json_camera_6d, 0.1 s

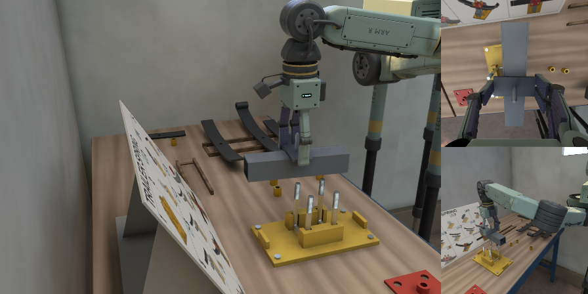R 149 4 830, 3 92 38, -16 -37 91, 74. Base. Camera 515, -3 -92 -39
{"arm": {"position": [0.149, 0.004, 0.830], "rotation": [-0.987, 0.084, -0.134, -0.156, -0.373, 0.915], "gripper": 0.074}, "base": [0.000, 0.000, 0.000]}

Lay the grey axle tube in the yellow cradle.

{"arm": {"position": [0.171, 0.014, 0.809], "rotation": [-0.972, 0.123, -0.202, -0.233, -0.358, 0.904], "gripper": 0.063}, "base": [0.000, 0.000, 0.000]}
